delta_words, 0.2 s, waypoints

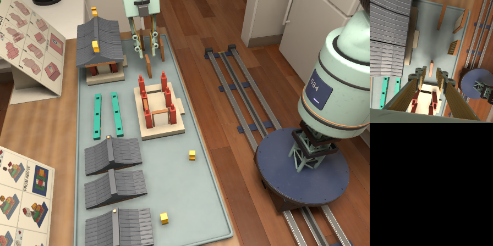R -153 643 920, 0 100 -1, 96 0 28, 36. Camera 771, 0 76 65, 100 0 0

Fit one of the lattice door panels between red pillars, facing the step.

R right 1 down 23 near 1 tipaway 0
